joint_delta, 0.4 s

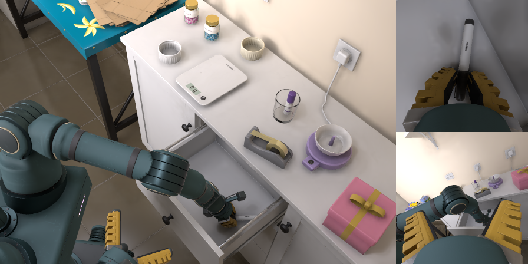R joints 5 10 -4 147 97 63 35, 405 -59 549, 41 91 -7, 86 -41 -32, 87. L joints -13 94 -43 87 151 25 56, 599 241 17, 46 7 -88, 15 -99 0, 17. Torso joints 102. Camera 538 -372 1310, -6 60 -80, 99 11 1

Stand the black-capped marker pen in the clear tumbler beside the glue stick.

L441412460630458522460494
